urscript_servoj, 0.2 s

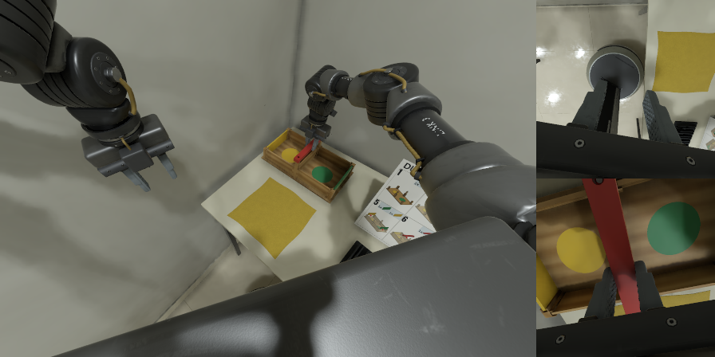R joints 84 23 -116 44 -66 17 -7, 650 -362 139, 0 0 -100, -84 -55 0, 23. L joints 127 20 -104 127 -68 27 36, 401 129 427, 0 0 -100, 32 -95 0, 44. Torso joints 918. Head -16 55. Camera 119 -20 753, 55 -16 -82, -28 -96 0
servoj([1.4743, 0.4048, -2.0325, 0.7692, -1.1464, 0.2900, -0.1295]) # right
rq_move(202) # right
servoj([2.2199, 0.3575, -1.8230, 2.2106, -1.1892, 0.4748, 0.6258]) # left
rq_move(154) # left
set_torso([0.918])
set_head([-0.2795, 0.9579])

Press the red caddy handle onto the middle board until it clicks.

servoj([1.4735, 0.4019, -2.0338, 0.7633, -1.1449, 0.2905, -0.1295]) # right
rq_move(254) # right
servoj([2.2194, 0.3573, -1.8237, 2.2087, -1.1894, 0.4750, 0.6239]) # left
